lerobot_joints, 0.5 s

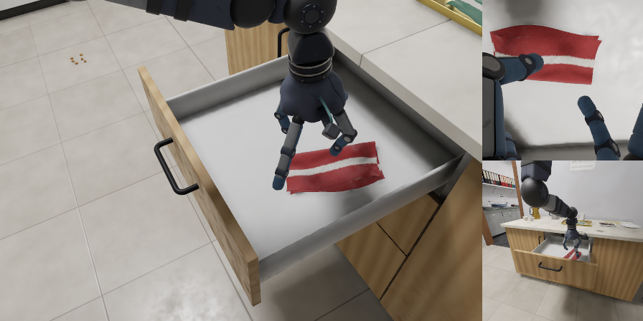R joints 20 -21 100 5 -72 -141, 180 -77 726, 10 -6 -99, -45 89 -10, 59, tips 0 -38 146, 115 0 129, 0 37 147, -112 0 131. Torso joints 462. Base. Camera -106 -419 1204, 25 59 -77, 88 -46 -6
{"j1.pos": 19.7, "j2.pos": -20.7, "j3.pos": 99.8, "j4.pos": 4.5, "j5.pos": -72.4, "j6.pos": -141.3, "grip.pos": 39, "thumb_x.pos": 0.0, "thumb_y.pos": -37.8, "thumb_z.pos": 146.4, "index_x.pos": 114.6, "index_y.pos": 0.3, "index_z.pos": 129.1, "middle_x.pos": -0.1, "middle_y.pos": 37.4, "middle_z.pos": 146.8, "ring_x.pos": -112.1, "ring_y.pos": 0.1, "ring_z.pos": 131.5, "t1.pos": 461.7, "forward.pos": 0.0, "left.pos": 0.0, "turn_left.pos": 0.0}

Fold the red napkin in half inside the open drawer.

{"j1.pos": 19.9, "j2.pos": -22.0, "j3.pos": 101.7, "j4.pos": 4.7, "j5.pos": -73.1, "j6.pos": -141.7, "grip.pos": 40, "thumb_x.pos": 0.0, "thumb_y.pos": -37.7, "thumb_z.pos": 146.4, "index_x.pos": 114.1, "index_y.pos": 0.4, "index_z.pos": 129.1, "middle_x.pos": -0.1, "middle_y.pos": 37.5, "middle_z.pos": 146.7, "ring_x.pos": -114.6, "ring_y.pos": 0.1, "ring_z.pos": 128.9, "t1.pos": 464.8, "forward.pos": 0.0, "left.pos": 0.0, "turn_left.pos": 0.0}
